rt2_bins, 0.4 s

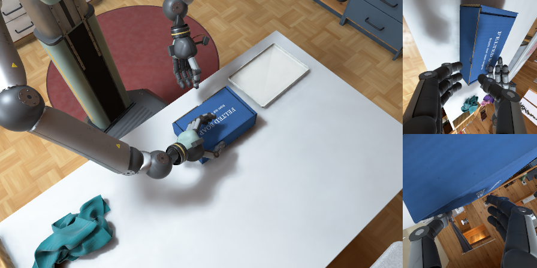R 634 -55 914, 13 90 -42, -84 33 44, 69, tips 0 -44 145, 23 40 147, 0 42 146, -23 43 146. L 476 36 947, 52 -39 -76, 77 -16 61, 29, tips 0 24 145, 23 -23 147, 0 -22 146, -23 -23 146. Base. Camera 941 -458 1841, -32 36 -88, 79 61 -4

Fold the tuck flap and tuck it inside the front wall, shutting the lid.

0 119 93 171 129 133 125 114 128 127 128 128 131 128 128 128 128 128 128 128 139 168 156 120 143 141 179 128 132 128 128 125 128 128 125 128 128 125 128 128 128 128
